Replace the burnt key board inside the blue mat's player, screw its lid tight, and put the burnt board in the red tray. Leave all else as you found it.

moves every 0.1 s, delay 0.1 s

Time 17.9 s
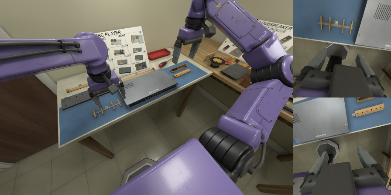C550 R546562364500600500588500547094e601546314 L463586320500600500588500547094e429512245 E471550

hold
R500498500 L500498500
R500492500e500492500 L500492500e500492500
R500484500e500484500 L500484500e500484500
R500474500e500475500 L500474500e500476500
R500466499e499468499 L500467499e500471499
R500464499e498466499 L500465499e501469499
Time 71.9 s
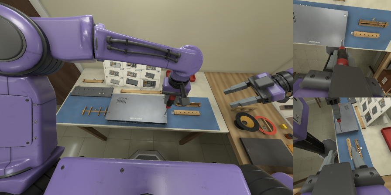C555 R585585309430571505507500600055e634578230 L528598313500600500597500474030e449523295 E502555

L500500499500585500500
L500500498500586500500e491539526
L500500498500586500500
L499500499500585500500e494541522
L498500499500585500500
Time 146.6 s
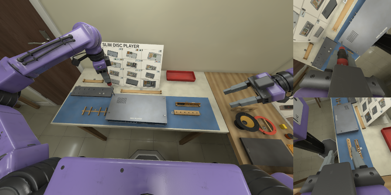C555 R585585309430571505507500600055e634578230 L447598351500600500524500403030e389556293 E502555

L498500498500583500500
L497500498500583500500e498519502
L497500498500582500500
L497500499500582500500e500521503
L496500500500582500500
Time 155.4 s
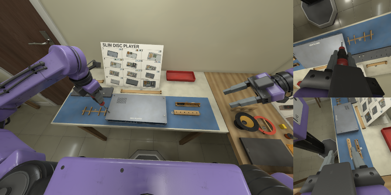C555 R585585309430571505507500600055e634578230 L443600319500600501409500542030e374570277 E502555

L503503499499414500500
L503503499499414500500
L503503500499413499500e502490500
L503503501499414499500
L503503502499413499500
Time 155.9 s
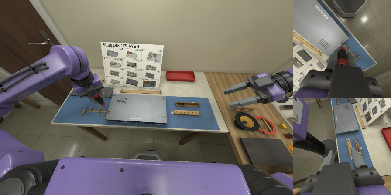C555 R585585309430571505507500600055e634578230 L444600319500600501422501438030e375566276 E502555

L502503503499414499500
L502503503499413499500e501492500
L501503504499414499500
L500503504500414499500
L499503503500414499500
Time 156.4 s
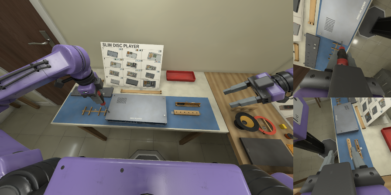C555 R585585309430571505507500600055e634578230 L445600320500600500523500403030e375562276 E502555

L499503503500413499500e499494496
L498503503500413499500
L497503503500413499500
L497503502500414499500
L496503501500414499500e499492493
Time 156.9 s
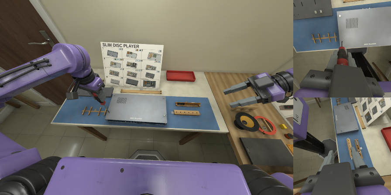C555 R585585309430571505507500600055e634578230 L444599321500600500598500478030e375558275 E502555

L496503501500413500500e498494494
L496503500500417500500e499495495
L497503500500438500500
L498503500500463500500
hold
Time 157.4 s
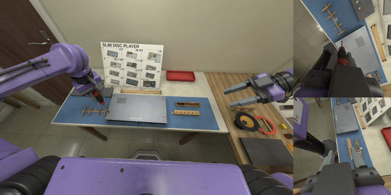C555 R585585309430571505507500600055e634578230 L443600321500600500566500575030e375556273 E502555

hold
hold
hold
L500499500
L500497500500504500500
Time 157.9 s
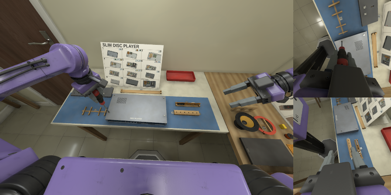C555 R585585309430571505507500600055e634578230 L443600321500600500554500584030e375555272 E502555

L501496500500525500500
L502496500500549500500
L503497500501569501500e500507505
L503499500501580500500
L503500500500583500500
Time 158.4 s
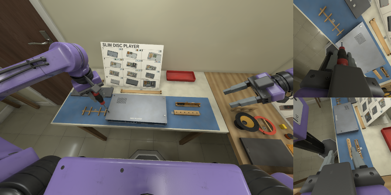C555 R585585309430571505507500600055e634578230 L444599321500600500587500549030e375555273 E502555

L502500499500585500500
L502500498500585501500e501509506
L502500497500586500500
L502500497500586500500
L501500497500586500500e500512504
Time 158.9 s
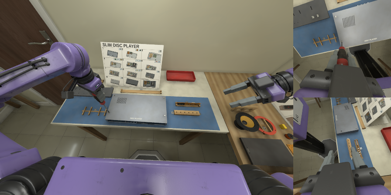C555 R585585309430571505507500600055e634578230 L445599320500600500583500444030e375559275 E502555

L500499497500585500500
L500500496501585500500
L499500497501585500500
L498500497501586500500e499512501
L497500498500586501500
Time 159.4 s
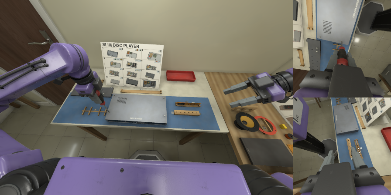C555 R585585309430571505507500600055e634578230 L445598319501600500486500401030e375563276 E502555

L497500498500586501500
L497500499500586500500
L497500499500586500500e500513502
L497500500500586500500
L497500501501586500500
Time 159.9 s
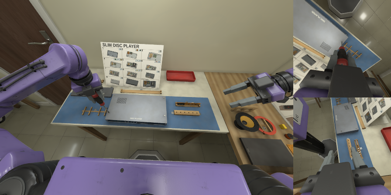C555 R585585309430571505507500600055e634578229 L444599318500600500405500470030e375567276 E502555

L497500502500585500500
L498500502500581500500e501513504
L498503502500561500500
L499506501500533500500
L500506500500491500500
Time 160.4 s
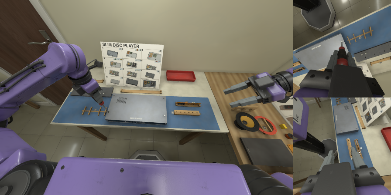C555 R585585309430571505507500600055e634578230 L443598319500600500421500561030e375571277 E502555

L501504498500456500500
L501503497499432500500
L502503498499420500500e498490497
L502503499499415500500
L503503499499414500500
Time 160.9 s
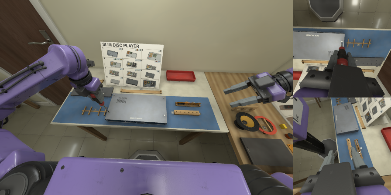C555 R585585309430571505507500600055e634578230 L443599319500600501401500511030e374570276 E502555

L503503499499413499500e500492499
L503503500499413499500
L503503501499413499500
L503503502499413499500
L502503502499413499500
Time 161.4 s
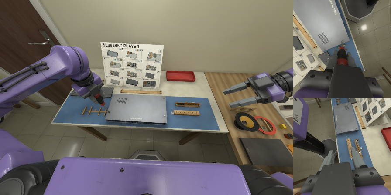C555 R585585309430571505507500600055e634578230 L444600319500600501447501415030e375566276 E502555

L502503503499413499500e501490499
L501503503499413499500
L500503503499413499500
L500503503500413499500e500493498
L499503503500413499500
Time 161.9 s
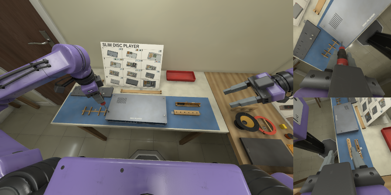C555 R585585309430571505507500600055e634578230 L445599320500600500553501415030e375561276 E502555

L498503503500413499500
L497503503500413499500
L497503502500413499500e498494494
L497503501500413499500
L496503500500413499500
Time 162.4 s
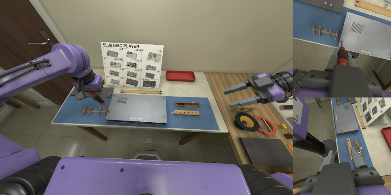C555 R585585309430571505507500600055e634578230 L444600321500600500599500511030e375558275 E502555

L496503500500417499500
L497503500500437499500e499497495
hold
hold
L499503500500493500500
